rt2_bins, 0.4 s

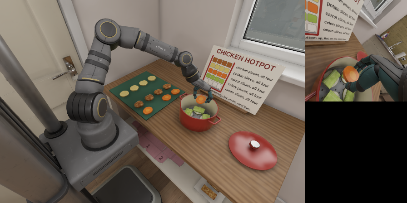R 516 -168 122, 0 0 -100, 31 -95 0, 41, tips 12 12 105, 17 66 105, 3 66 105. Base. Camera -33 -431 625, 49 56 -67, 72 -69 -4

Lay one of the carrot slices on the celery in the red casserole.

0 133 130 116 128 128 128 171 128 128 128 128 128 128 128 128 128 128 128 128
